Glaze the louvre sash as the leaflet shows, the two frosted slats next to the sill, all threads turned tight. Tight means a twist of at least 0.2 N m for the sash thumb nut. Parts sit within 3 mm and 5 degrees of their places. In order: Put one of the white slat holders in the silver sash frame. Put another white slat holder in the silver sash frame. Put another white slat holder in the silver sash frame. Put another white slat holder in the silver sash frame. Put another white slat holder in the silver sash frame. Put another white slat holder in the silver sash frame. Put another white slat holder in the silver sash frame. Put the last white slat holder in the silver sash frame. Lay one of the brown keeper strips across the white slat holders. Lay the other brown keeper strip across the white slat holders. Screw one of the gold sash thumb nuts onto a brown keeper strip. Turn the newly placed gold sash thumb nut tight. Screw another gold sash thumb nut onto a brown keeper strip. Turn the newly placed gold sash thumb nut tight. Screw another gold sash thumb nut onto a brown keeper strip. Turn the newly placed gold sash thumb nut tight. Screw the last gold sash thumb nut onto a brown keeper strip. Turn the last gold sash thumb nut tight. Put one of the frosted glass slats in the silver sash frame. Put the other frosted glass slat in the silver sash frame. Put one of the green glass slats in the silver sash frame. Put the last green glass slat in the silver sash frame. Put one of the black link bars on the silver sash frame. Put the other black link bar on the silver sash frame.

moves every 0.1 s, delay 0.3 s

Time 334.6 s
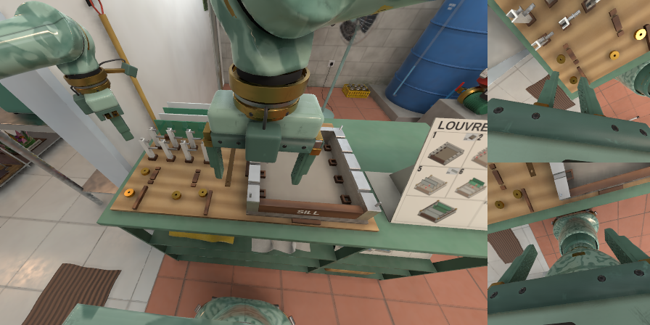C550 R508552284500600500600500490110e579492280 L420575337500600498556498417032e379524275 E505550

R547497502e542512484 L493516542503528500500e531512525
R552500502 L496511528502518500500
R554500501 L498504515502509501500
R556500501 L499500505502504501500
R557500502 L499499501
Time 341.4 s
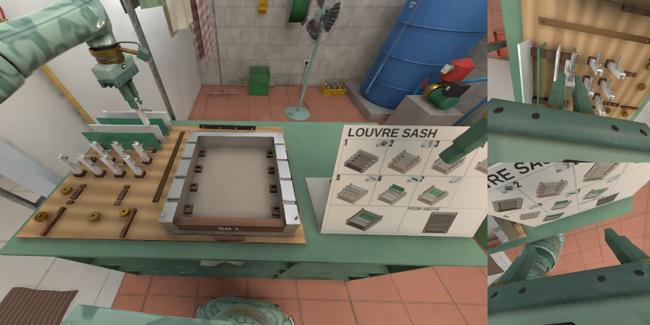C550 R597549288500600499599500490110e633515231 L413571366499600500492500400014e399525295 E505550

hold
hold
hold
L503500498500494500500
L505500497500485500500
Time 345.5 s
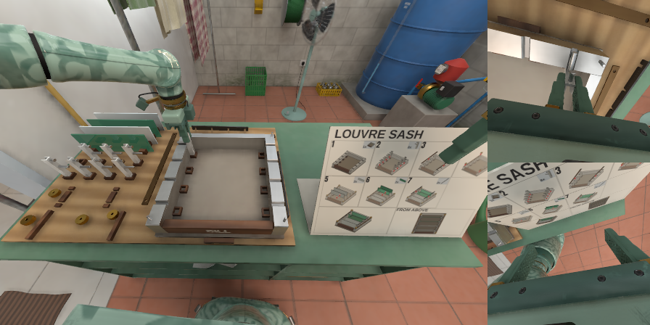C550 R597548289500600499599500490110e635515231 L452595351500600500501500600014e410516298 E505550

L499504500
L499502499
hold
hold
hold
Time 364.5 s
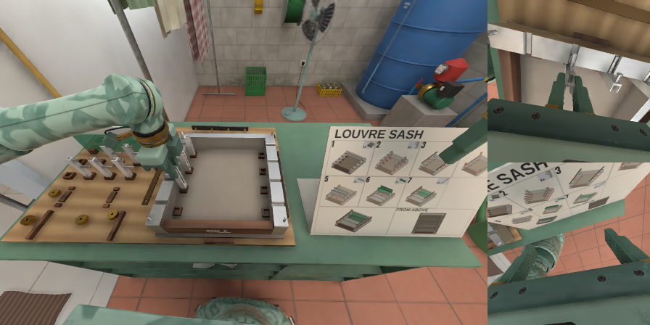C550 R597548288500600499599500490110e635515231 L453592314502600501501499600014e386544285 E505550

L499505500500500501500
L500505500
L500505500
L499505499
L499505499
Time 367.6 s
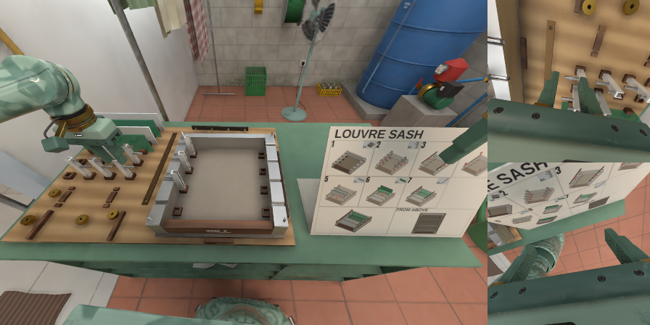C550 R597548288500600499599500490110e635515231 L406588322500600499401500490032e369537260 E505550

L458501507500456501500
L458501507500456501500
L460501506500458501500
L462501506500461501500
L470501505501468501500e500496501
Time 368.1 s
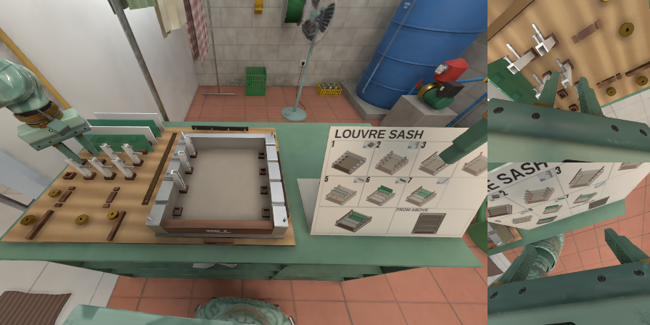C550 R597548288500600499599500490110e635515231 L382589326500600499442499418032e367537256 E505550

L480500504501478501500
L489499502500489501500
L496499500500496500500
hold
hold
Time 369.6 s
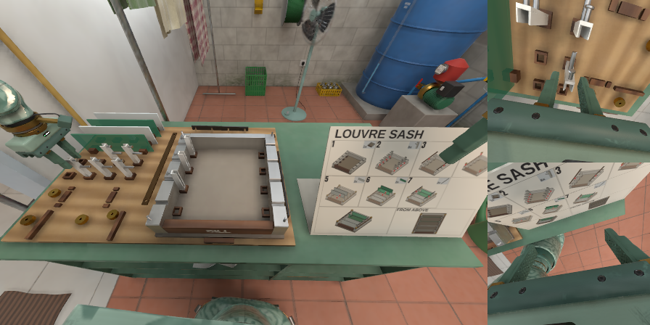C550 R597548288500600499599500490110e635515231 L365599329499600500498500400032e368538257 E505550

hold
L500499500500500500468
hold
hold
hold
L500494499
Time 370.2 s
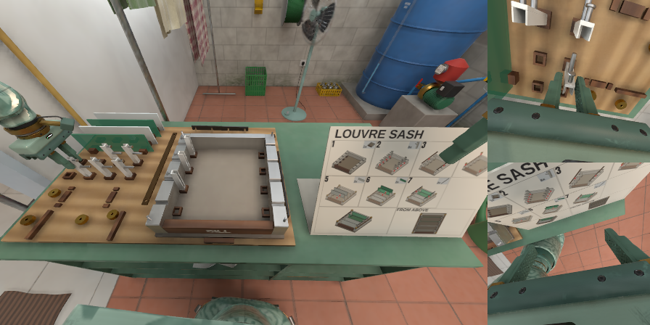C550 R597548288500600499599500490110e635515231 L365600329499600500498500400013e368538257 E505550

L500485499
L505471498500504500500
L512458495500512500500
L519451492500520500500
L525452489499526500500
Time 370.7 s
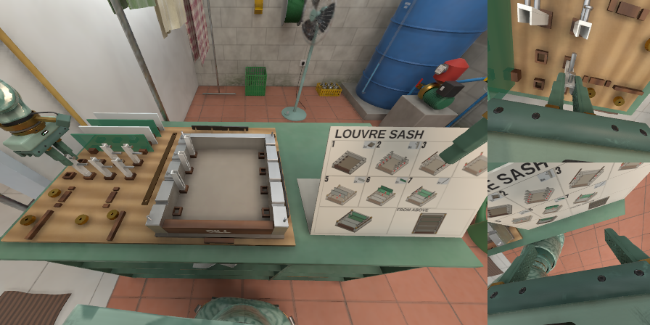C550 R597548288500600499599500490110e635515231 L366593328499600500496500400014e367537256 E505550

L531463487499532500500
L536480486499537500500
L540494485499541500500
L543501483500545499500
L545503482500546499500
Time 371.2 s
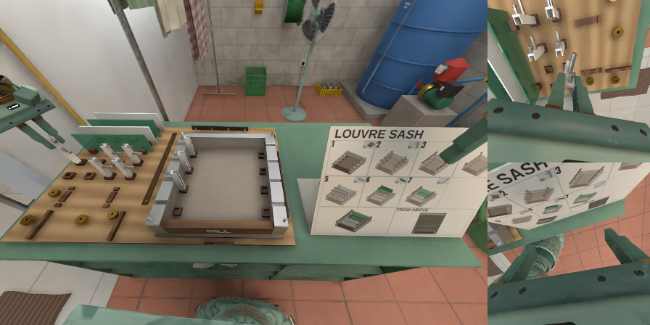C550 R597548288500600499599500490110e635515231 L381573323498600501446500416014e366534254 E505550

L546503482500547499500
L546504482500547500500
L546504482500547500500e502497508
L546504481499547500500
L546503481499547500500
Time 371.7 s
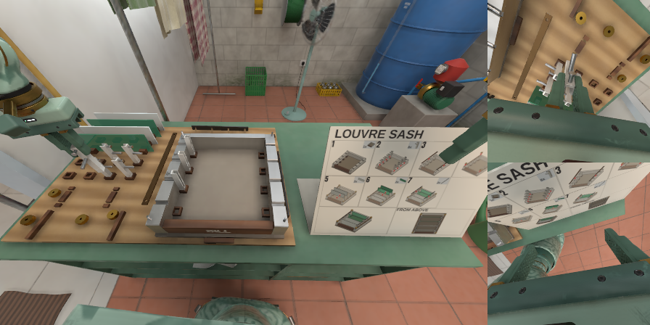C550 R597548288500600499599500490110e635515231 L402574315499600502403500477014e366534253 E505550

L546504482500548499500
L546504482500547499500
L546504481500547500500
L546504481500547500500
L544504483500544499500e520501531
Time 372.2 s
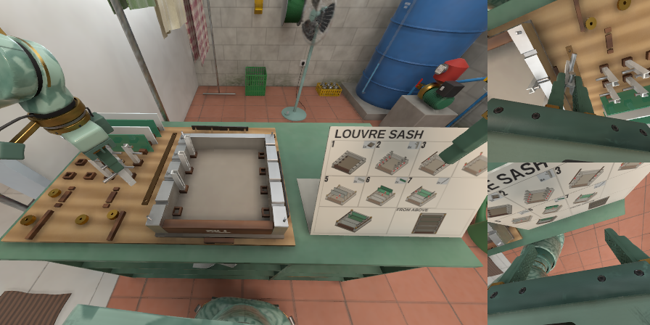C550 R597548288500600499599500490110e635515231 L427576305500600502421499561014e369534261 E505550

L539505484499540500500
L529512488500530500500
L517526492500518499500
L508532496500509499500
L503528499
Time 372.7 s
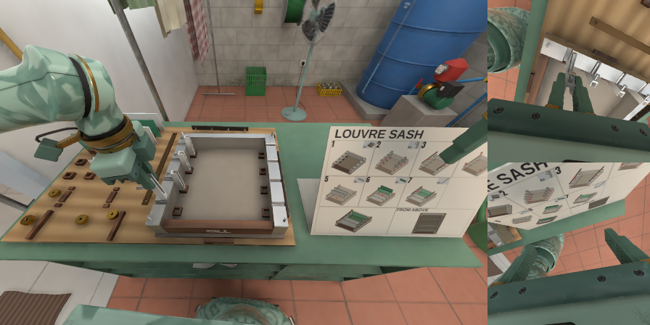C550 R597548288500600499599500490110e635515231 L450579297501600502489499599014e379535277 E505550

L501518499
L500508499
hold
hold
hold
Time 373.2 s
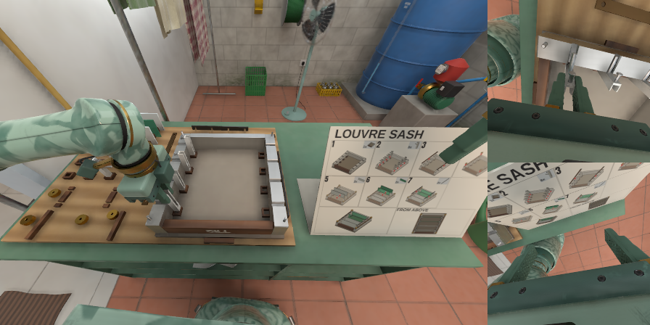C550 R597548288500600499599500490110e635515231 L453592295502600501501499600014e382544280 E505550

L499500499499500500500
L497501499499500501500
L496503500499500501500
L497504500499500501500
L498504500
L500504500
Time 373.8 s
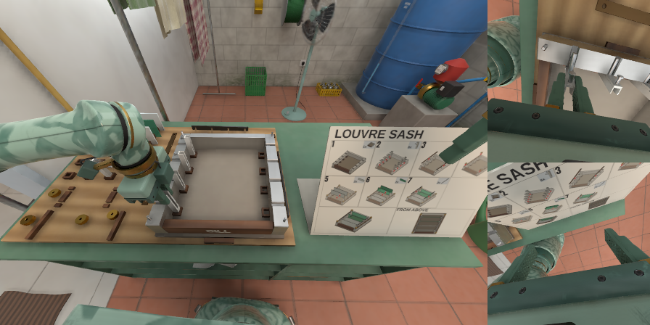C550 R597548288500600499599500490110e635515231 L452593295501600500501500600014e382545280 E505550

L500505499
L499505499
L499504500
L500504500
L500503500
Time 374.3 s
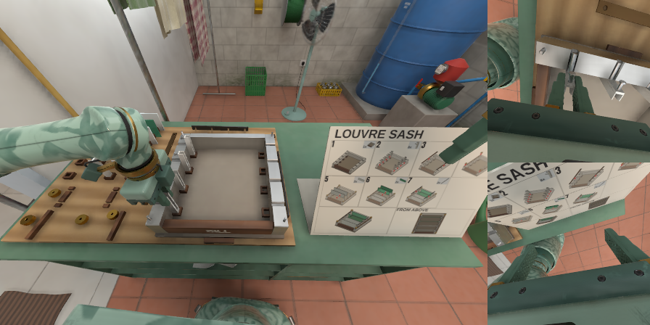C550 R597548288500600499599500490110e635515231 L452596295500600500501500600014e382546280 E505550

hold
hold
L500501499500500500518
hold
hold
hold
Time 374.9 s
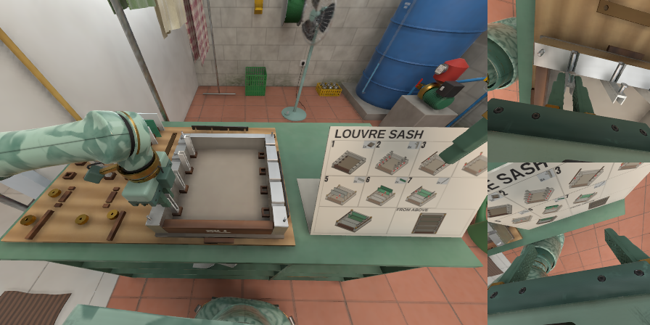C550 R597548288500600499599500490110e635515231 L451597295500600500501500600014e381547279 E505550

L500494500
L499486500
L497479501500497500500
L494475503500492500500
L487479509500483500500
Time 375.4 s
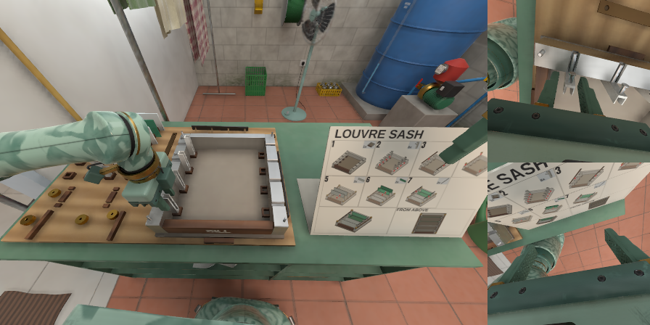C550 R597548288500600499599500490110e635515231 L452596295500600499501501600032e381547279 E505550

L479490515500471500500
L473498520499463500500
L469501523499459500500
L467501524500456500500
L467501523500456501500
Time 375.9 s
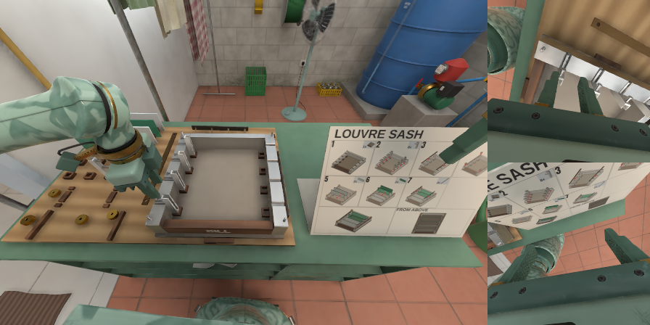C550 R597548288500600499599500490110e635515231 L446587299501600500475500597032e378540276 E505550

L467501523500456501500
L467501524500456501500
L467501524500456501500
L467501524500456501500
L467501524501456501500
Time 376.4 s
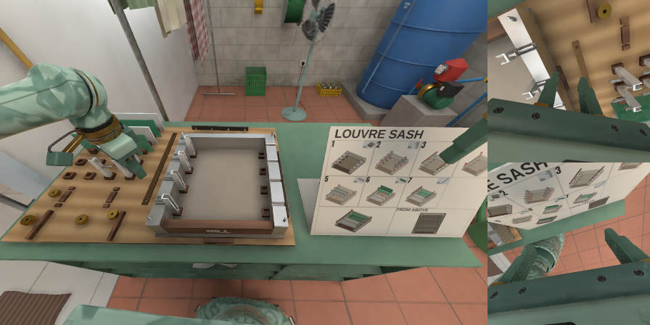C550 R597548288500600499599500490110e635515231 L428588312501600499412501547032e372538267 E505550

L467501524501456501500
L467501523500456501500
L467501523500456501500e502495504
L468501524500456501500
L468500524500456501500
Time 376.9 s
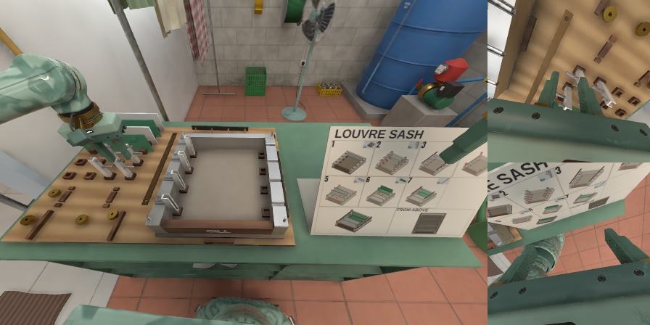C550 R597548288500600500599500490110e635515231 L410588325500600499406500465032e371538265 E505550

L469501523501458501500
L471501522501461501500
L476500518500468501500
L484500512500478501500
L492500506501488501500
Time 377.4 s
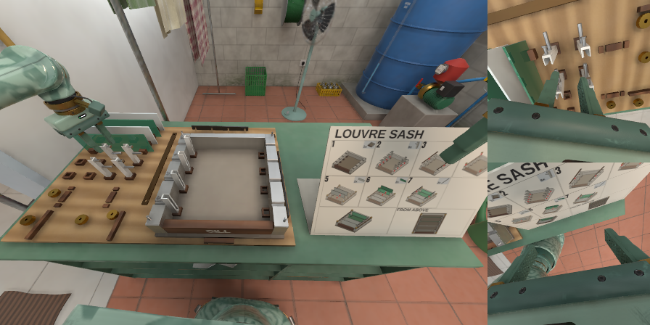C550 R597548288500600500599500490110e635515231 L390589339500600499471499404032e374536270 E505550

hold
hold
hold
L500505500
L499512501
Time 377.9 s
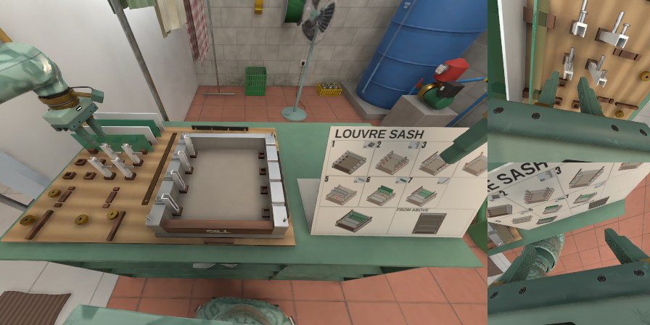C550 R597548288500600499599500490110e635515231 L384589344499600499500499400032e376536273 E505550

L499517501
L500519500
L500517499
L500513499
L500507500501500500500
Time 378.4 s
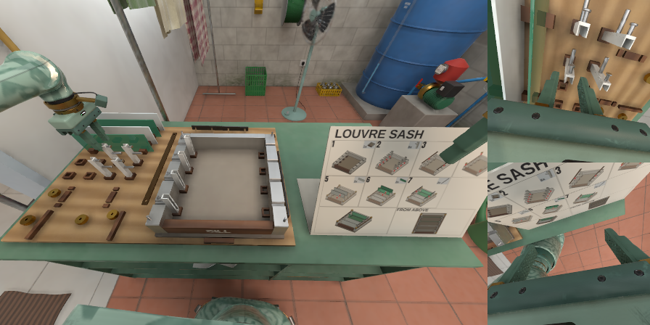C550 R597548288500600499599500490110e635515231 L383594344499600499499499400032e376538273 E505550

hold
hold
hold
L500499499500500500468
hold
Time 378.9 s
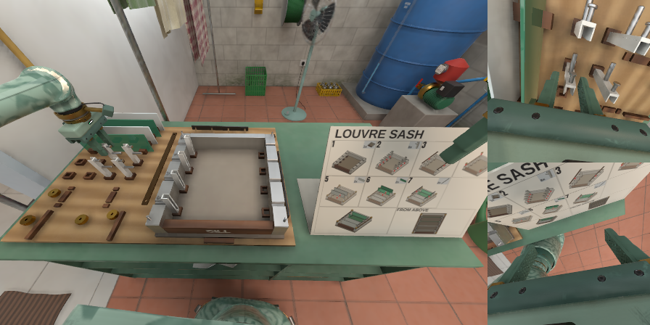C550 R597548288500600499599500490110e635515231 L383600344499600500499500400032e376540273 E505550

hold
hold
L500495500
L500486500
L505472500
L512456500e501482501
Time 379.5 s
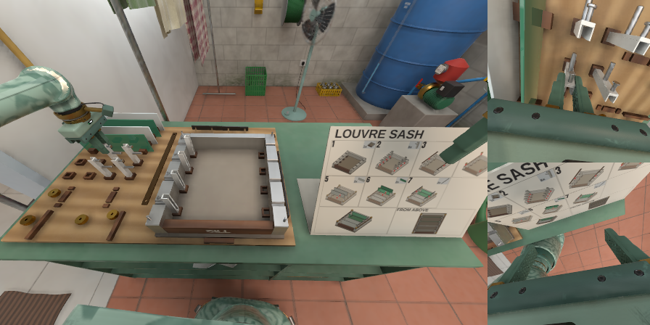C550 R597548288500600499599500490110e635515231 L383600344499600500499500400013e376540273 E505550

L521449500
L530452500
L540463501
L550478502
L557489502
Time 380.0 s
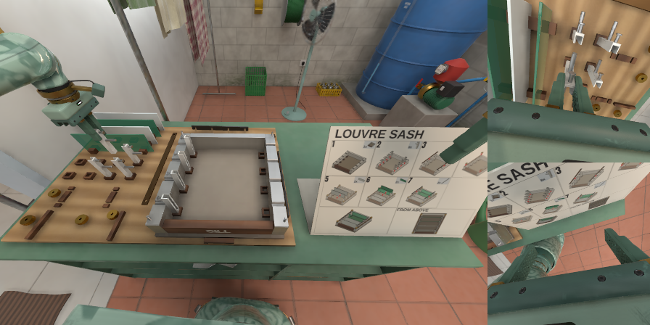C550 R597548288500600499599500490110e635515231 L389583344499600501499501400014e376533273 E505550

L561494502
L562495502
L562496502499501500500
L562496502
L562496502500500499500
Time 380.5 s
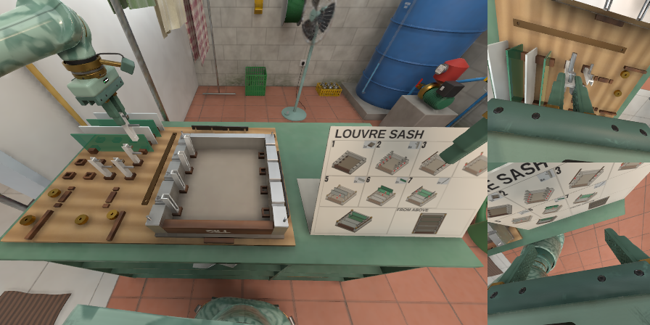C550 R597548288500600499599500490110e635515231 L416571346499600500499500400014e384527282 E505550

L562498502e535491521
L561500502e540491521
L561503502
L561507502
L561509502
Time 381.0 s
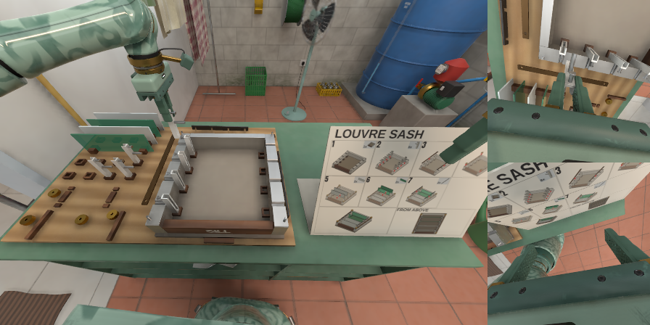C550 R597548288500600499599500490110e635515231 L453570348499600499499499400014e406521298 E505550

L561509503
L561509502
L561509502
L559509503
L556511503
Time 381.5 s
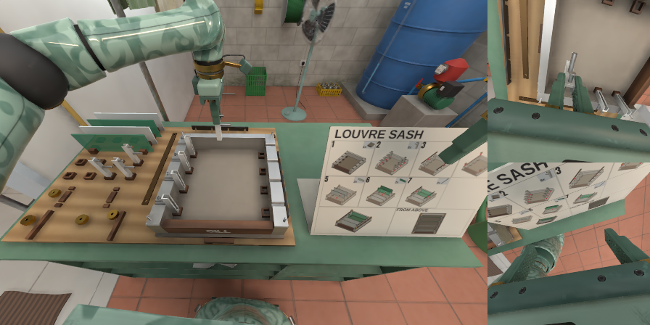C550 R597548289500600499599500490110e635515231 L484574349499600499499499400014e428522305 E505550

L543518502
L526529501
L511532501
L502528501500500499500
L499518501
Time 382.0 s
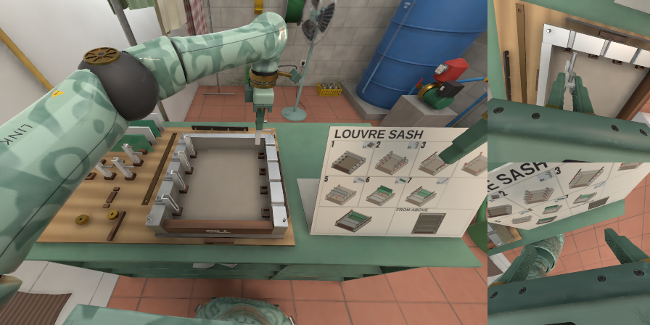C550 R597548289500600499599500490110e635515231 L515582351499600499499499400014e461530304 E505550

L499508500
hold
hold
hold
hold
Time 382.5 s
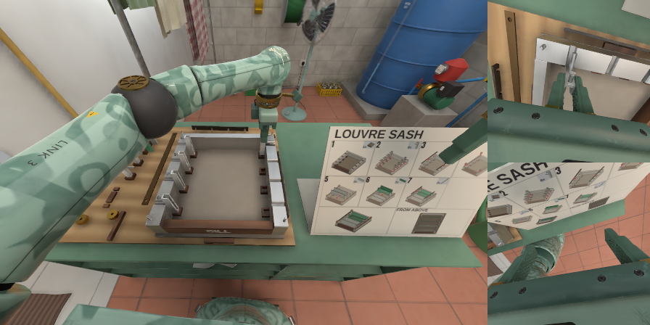C550 R597548289500600499599500490110e635515231 L517593351500600499499499400014e462535304 E505550

hold
L499499500
hold
hold
L500499499
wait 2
L501501500
L502502501501500501500
L502503501
L501504500
L501505500
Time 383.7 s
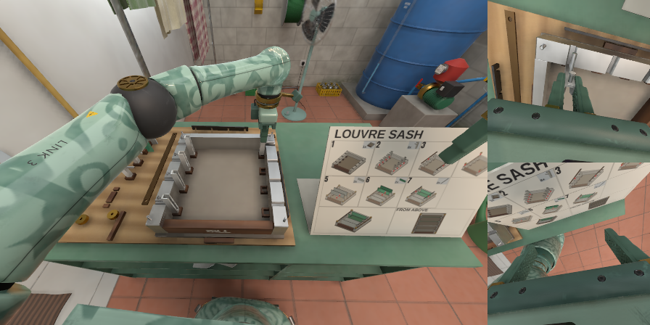C550 R597548289500600499599500490110e635515231 L517593351499600499499499400014e463535304 E505550

L500505500
L500504500
L500504499
L500504499
L500504500
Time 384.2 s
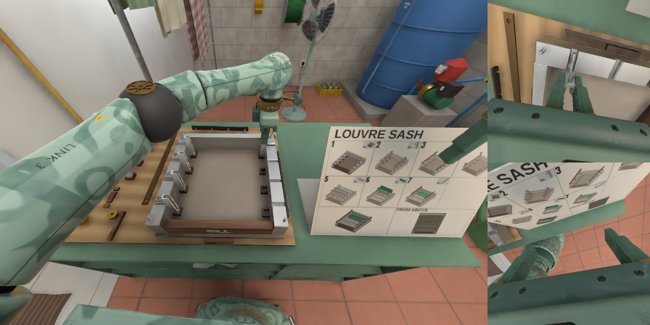C550 R597548289500600499599500490110e635515231 L518596351499600500498500400014e464537304 E505550

hold
hold
L500500499500500500518
hold
hold
